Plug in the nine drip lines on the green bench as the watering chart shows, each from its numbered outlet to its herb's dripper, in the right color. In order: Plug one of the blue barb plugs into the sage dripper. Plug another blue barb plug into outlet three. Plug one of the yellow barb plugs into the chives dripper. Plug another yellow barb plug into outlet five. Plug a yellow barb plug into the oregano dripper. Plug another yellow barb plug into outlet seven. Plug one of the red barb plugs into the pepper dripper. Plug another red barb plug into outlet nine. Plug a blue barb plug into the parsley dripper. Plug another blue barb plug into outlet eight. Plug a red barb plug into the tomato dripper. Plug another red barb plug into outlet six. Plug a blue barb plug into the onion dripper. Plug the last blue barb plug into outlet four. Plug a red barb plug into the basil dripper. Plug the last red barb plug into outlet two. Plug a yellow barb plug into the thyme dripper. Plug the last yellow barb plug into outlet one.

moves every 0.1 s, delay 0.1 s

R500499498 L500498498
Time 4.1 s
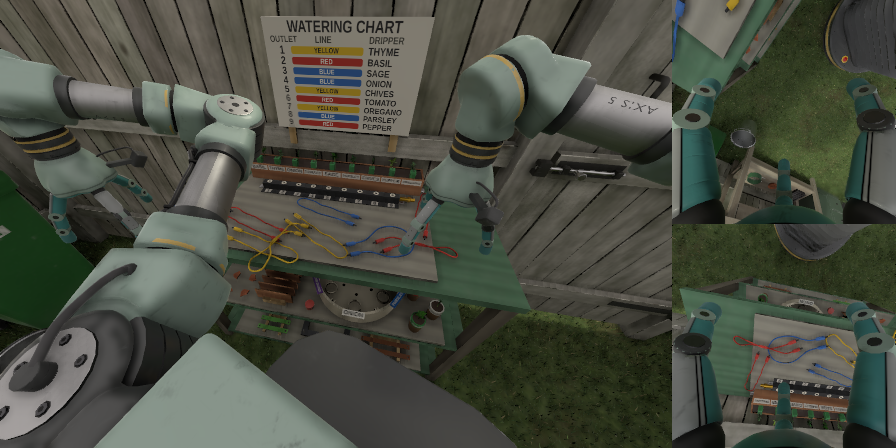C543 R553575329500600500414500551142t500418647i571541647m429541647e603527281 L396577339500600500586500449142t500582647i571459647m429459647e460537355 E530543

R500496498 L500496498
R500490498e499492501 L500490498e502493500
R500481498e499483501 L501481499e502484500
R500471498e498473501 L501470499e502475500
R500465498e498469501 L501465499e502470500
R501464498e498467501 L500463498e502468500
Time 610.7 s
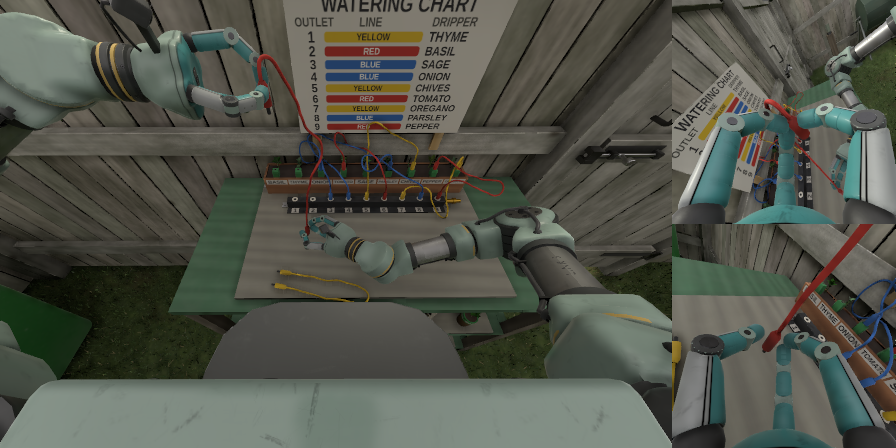C553 R488631351429529564568508573017t500466647i508503647m494503646e596589314 L481533341597515521520506402007t500524631i505501631m495501631e374554291 E500553

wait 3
R500499498t500504500i496499499m503499500
R500499497t500505500
Rt500505500m503499500
R500498498t500505500i496499499
Rt500505500
Rt500505500
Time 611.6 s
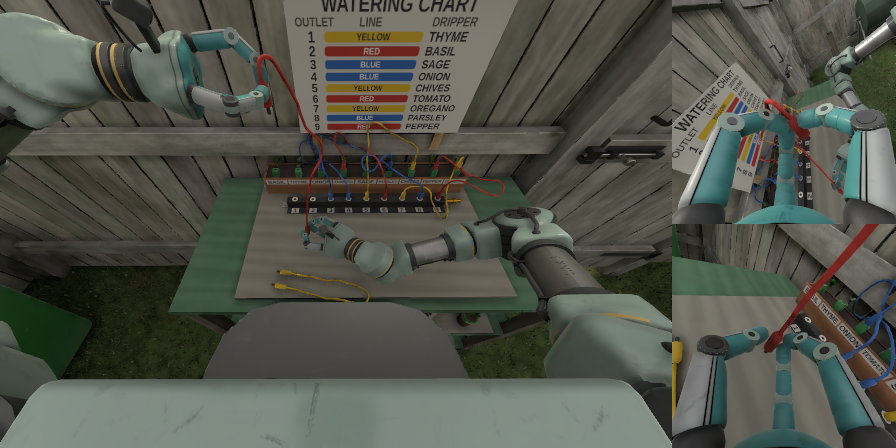C553 R488631350429529564568508573012t500472647i507503648m494503647e595589314 L481533341597515521520506402007t500524631i505501631m495501631e374554291 E500553

Rt500505500
Rt500506498i489495494m510495494
Rt500520490i473485478m526485479
Rt500531480i461478459m538479460
Rt500534477i459477452m540478453
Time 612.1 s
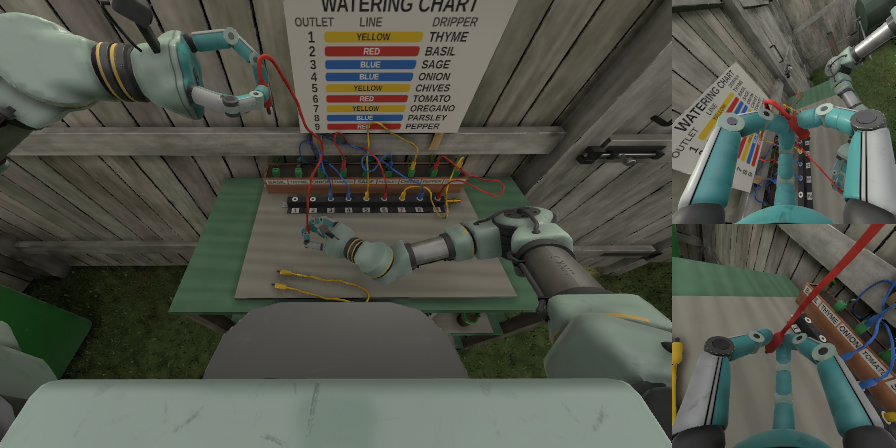C553 R488631350429529564568508573007t500477646i506502647m495502647e595589314 L481533341597515521520506402007t500524631i505501631m495501631e374554291 E500553

Rt500533478i459478453m540478454
Rt500532480
hold
hold
hold
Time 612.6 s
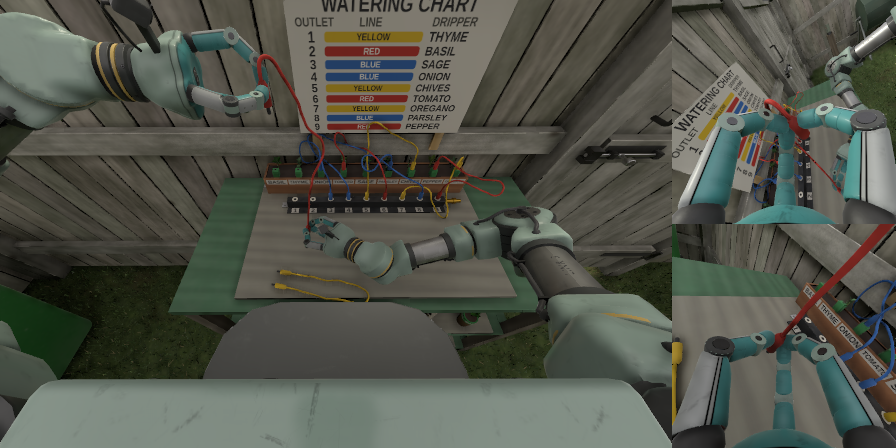C553 R488631350429529564568508573004t500480644i505502647m496502646e595589314 L481533341597515521520506402007t500524631i505501631m495501631e374554291 E500553

hold
Ri460478454
hold
hold
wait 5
B500501500
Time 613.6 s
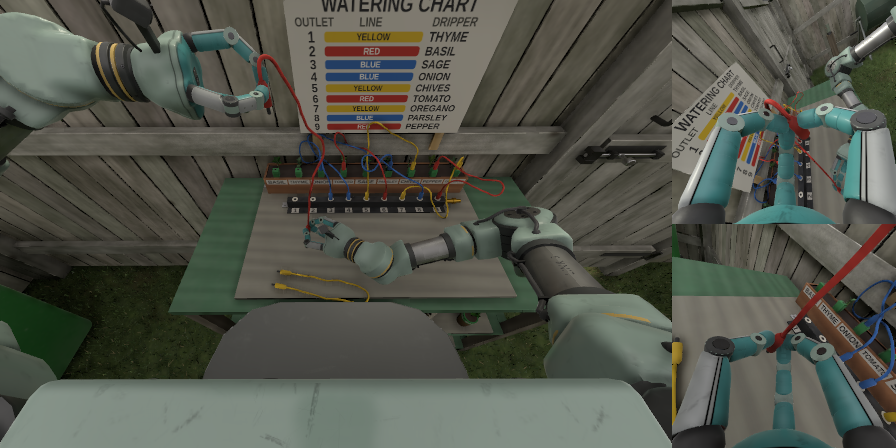C553 R488631350429529564568508573004t500480644i505501646m496502646e595589314 L481533341597515521520506402007t500524631i505501631m495501631e374554291 E500553

B500508500
B500521500
B499536500
B499547500
B499552500
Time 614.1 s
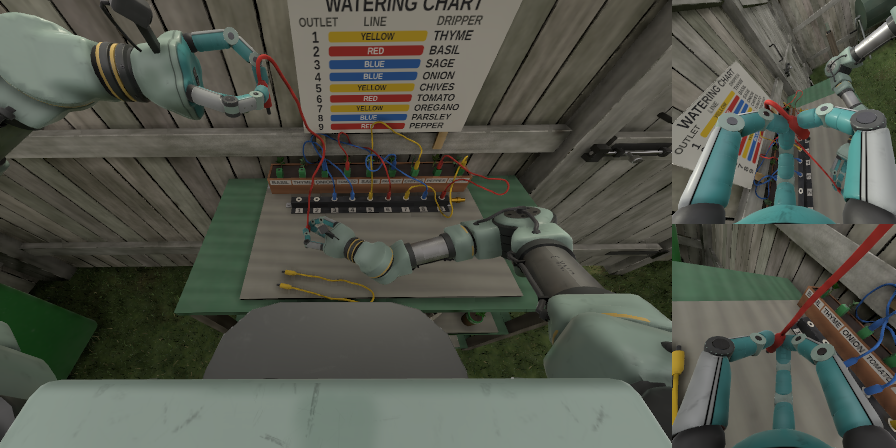C553 R486631350429529564568508573004t500480644i504502646m495502646e592589314 L481533341596516521520506402007t500524631i505501631m495501631e370554290 E500553

B499551500
R502499499 B499544500
B499532500
B500517500
hold
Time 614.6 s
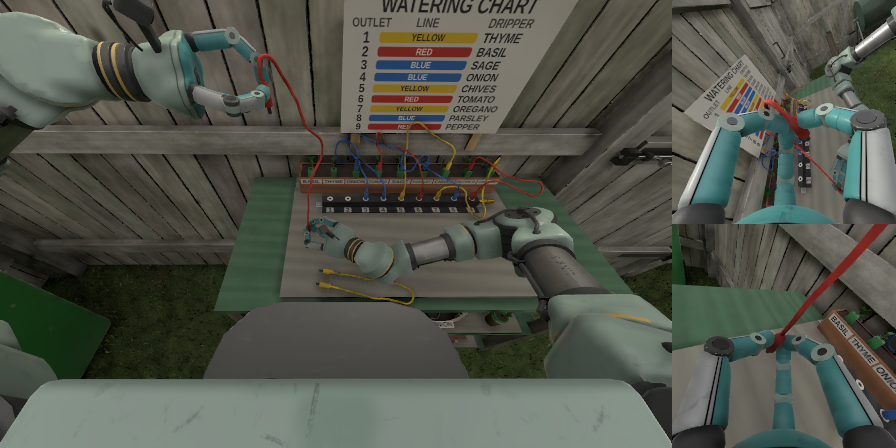C553 R489631350429530564568507573004t500480645i504502647m495502646e599589314 L482533341597515521520506402007t500524631i505501631m495501631e377554291 E500553

hold
hold
hold
hold
hold
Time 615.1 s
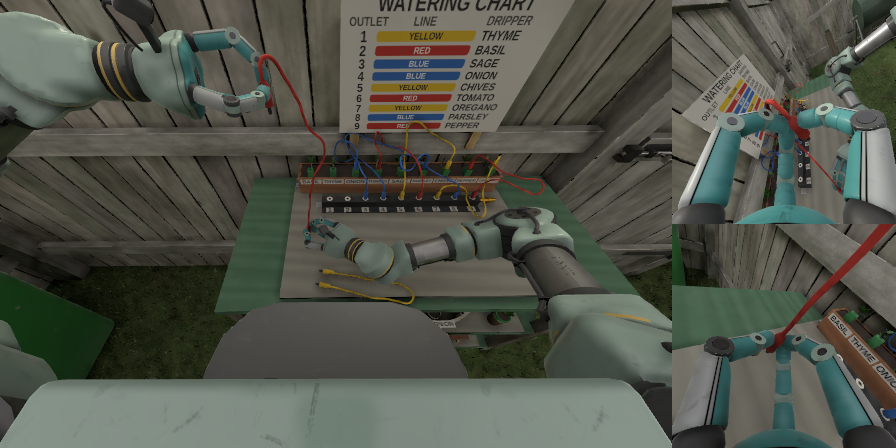C553 R487631350429529564568508573004t500480645i504502647m495502646e594589314 L481533341596516521520506402007t500524631i505501631m495501631e373554291 E500553

hold
hold
hold
hold
hold
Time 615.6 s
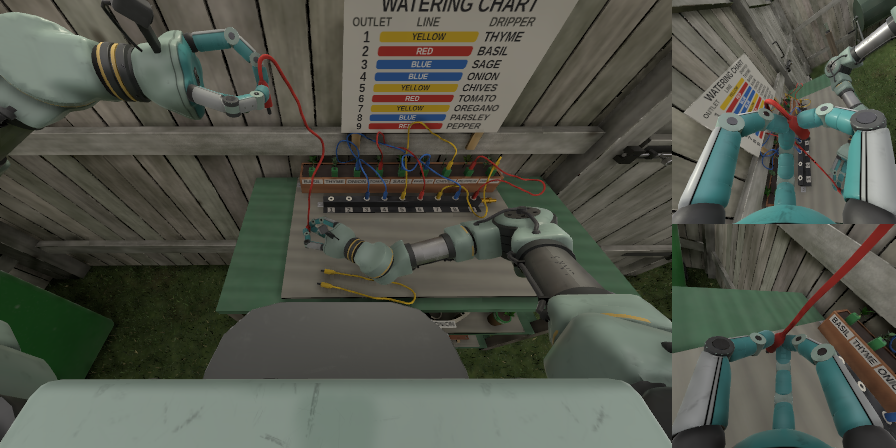C553 R488631350429529564568508573004t500480645i504502647m495502646e595589314 L482533341597515521520506402007t500524631i505501631m495501631e374554291 E500553

hold
R504488503500505500500 L500512502497499500500
R510479509500511499500 L500527507493498500500
R521472520500521498500 L499547516490495497500
R531474531500528496500 L498560523490492493500
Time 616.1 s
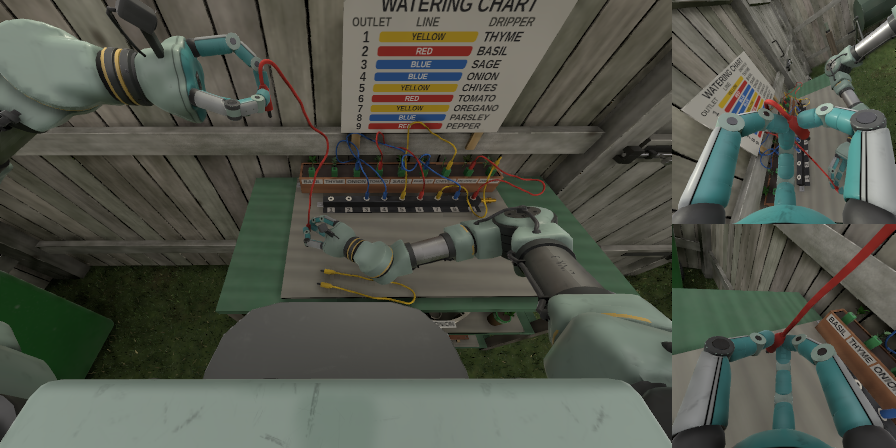C553 R489629351431529566571508570004t500480645i504502647m495502646e595588314 L481536342596516521521504402007t500524631i505501631m495501631e374555290 E500553

R538480540500533495500 L496567531492487489500
R542487546500535495500 L495568535494482487500
R543495549501535495500 L494563538497478488500
R543501550501534496500 L495555537500476491500e502515497
R541509550501532496500 L497541530502479494500
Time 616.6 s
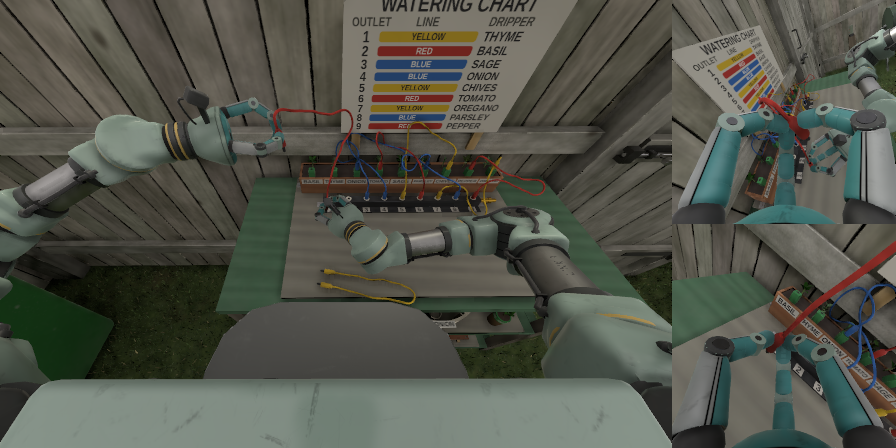C553 R503622367464532587593503537004t500480644i504502647m495502646e593590314 L480560354593507536536489407007t500524630i505501631m495501631e374570287 E500553

R537515549500530497500 L498528522502483497500
R530521545500524497500 L499518516502487498500
R523526539500517498500 L498513514502488500500
R516526530500510498500 L497515519503485502500
R511524521 L496521527504480504500
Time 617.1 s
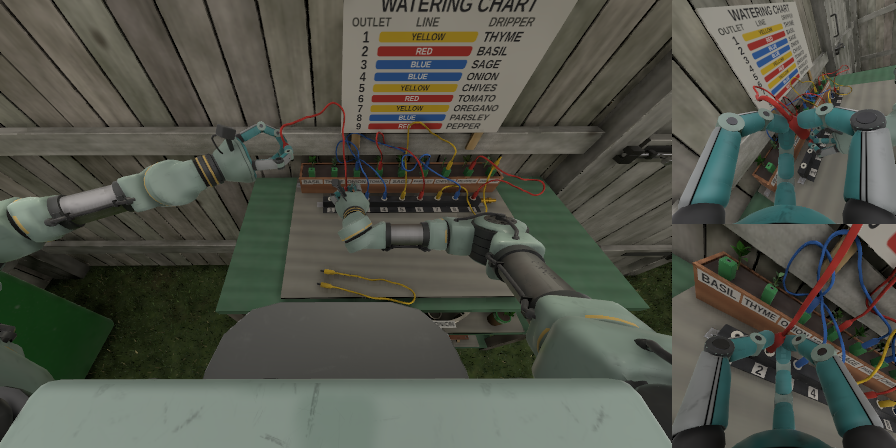C553 R517628385499533594600499502004t500480644i504502647m495502646e585595314 L478572365583501556555488418007t500524630i505501631m495501631e374563289 E500553

R507518514 L494526540505474509500
R505513508 L492530551506469513500
R503507504 L492526553505472514500
L492519548503479512500
L494510533502487508500
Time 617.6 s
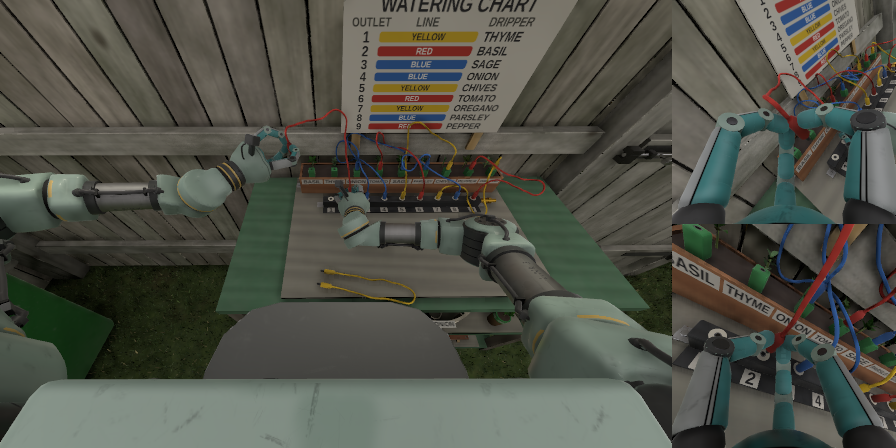C553 R520636392503533594600498497004t500480644i504502647m495502646e582597315 L476581380562503578578499438007t500524630i505501631m495500631e382554301 E500553

hold
L499500507
hold
hold
hold
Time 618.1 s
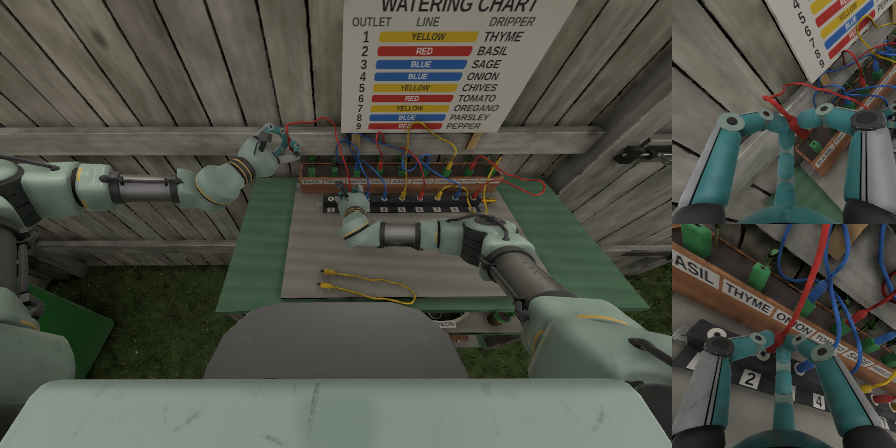C553 R520636392503533594600498497004t500480644i504502647m495502646e582597314 L474584389553505585585506447007t500524630i505501631m495500631e387553306 E500553

hold
hold
L502498498
L503498498
hold
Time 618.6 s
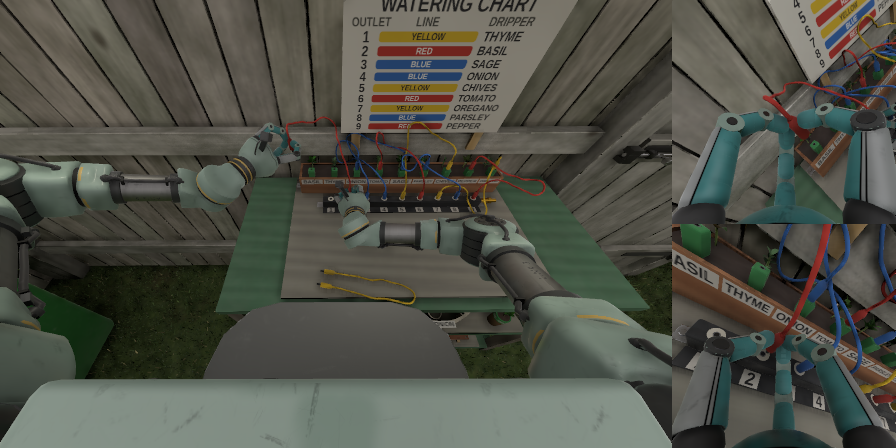C553 R520636392503533594600498497004t500480644i504502647m495502646e582597314 L474585389553505585585506447007t500524630i505501631m495500631e387554306 E500553

hold
hold
L501498499
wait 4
R499502498502501501500
R498505498503501501500
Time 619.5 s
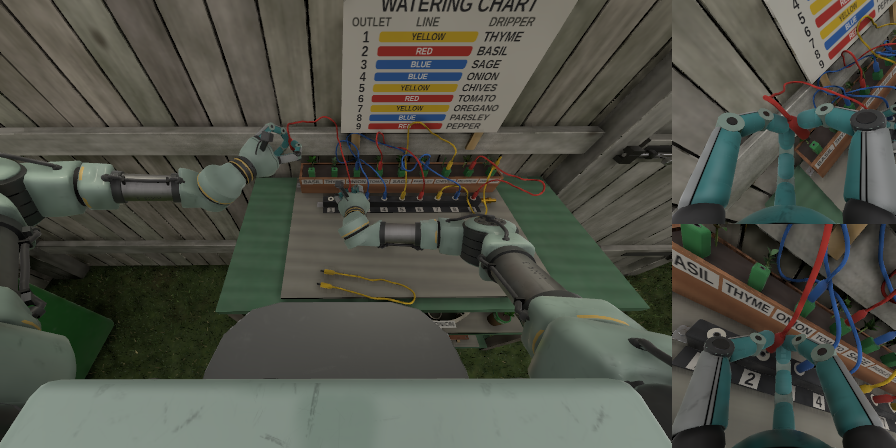C553 R520636392503533594600498497004t500480644i504502647m495502646e582597314 L474584389553505585585506447007t500524630i505501631m495500631e387553306 E500553

R498508499503501501500
R500508500
R501507500
R501506499
hold
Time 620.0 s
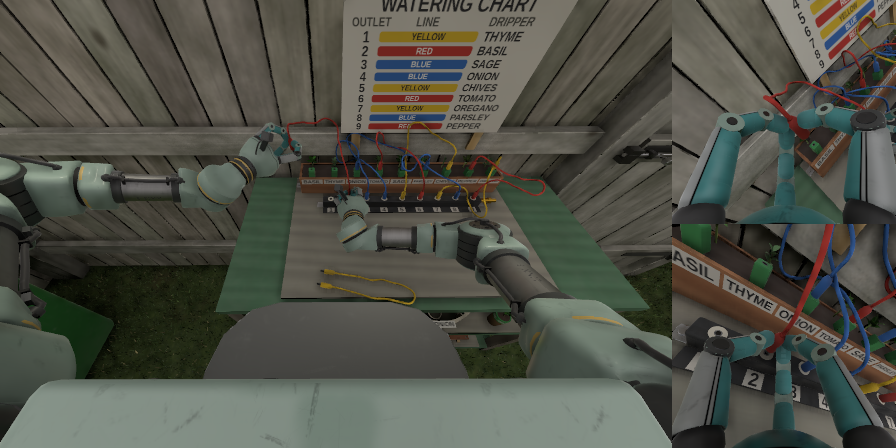C553 R519639392504530595600499496004t500480644i504502647m495502646e580599314 L474584389553505585585506447007t500524630i505501631m495500631e387553306 E500553

hold
hold
hold
hold
hold
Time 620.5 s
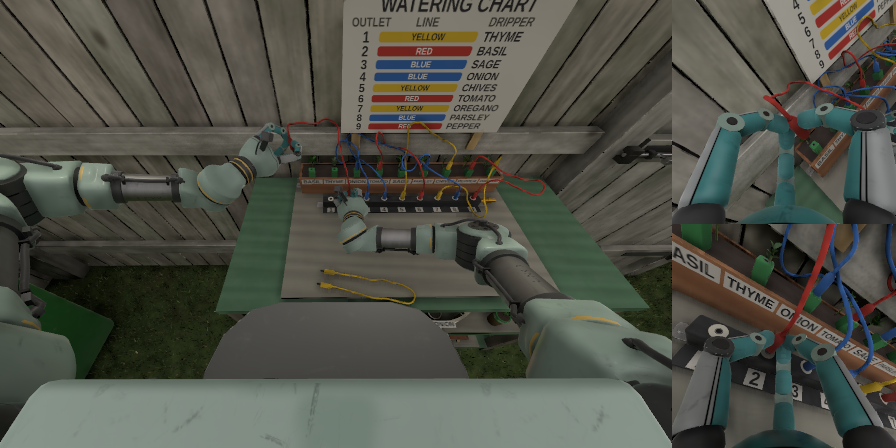C553 R519640392504530595600499496004t500480644i504502647m495502646e580599314 L474584389553505585585506447007t500524630i505501631m495500631e387553307 E500553

R501502499
R501504499
R501505499
R501504499
hold
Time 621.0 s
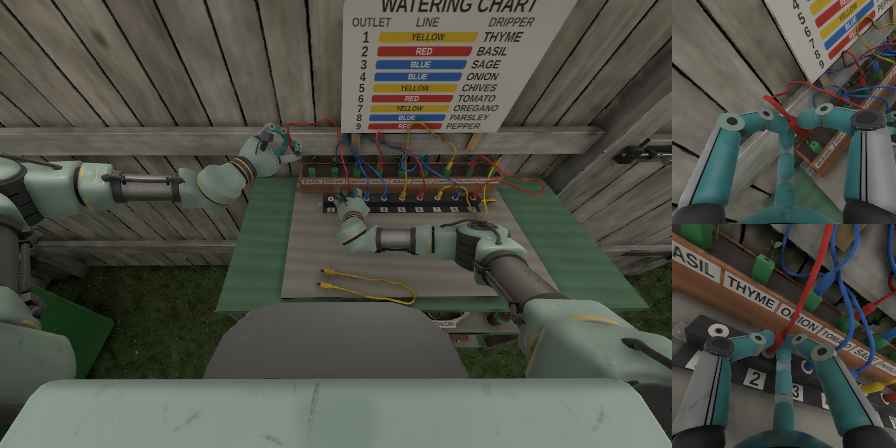C553 R519640392504530595600499496004t500480644i505502647m496502646e580600314 L474584389553505585585506447007t500524630i505501631m495500631e387554307 E500553

hold
hold
hold
R501500499
hold
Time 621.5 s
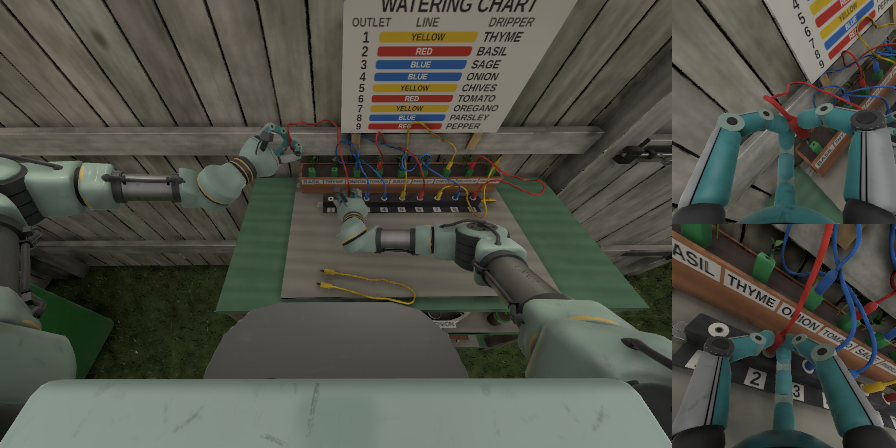C553 R519641392504530595600499496004t500480644i505502647m496502646e580600314 L474584389553505585585506447007t500524630i505501631m495500631e387554307 E500553

hold
Rt500497498i488494491m512494491
Rt500480499i502502500m499501499
Rt500482498
Rt500480498
Rt500497502
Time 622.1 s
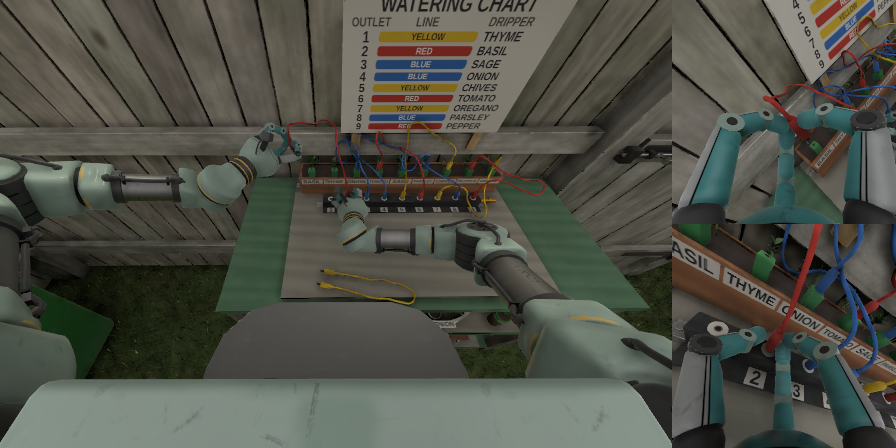C553 R519641392504531595600499496017t500465644i507502647m494502646e580600313 L474584389553505585585506447007t500524630i505501631m495500631e387553307 E500553

Rt500505503
Rt500509503
Rt500506502
R501498499
hold
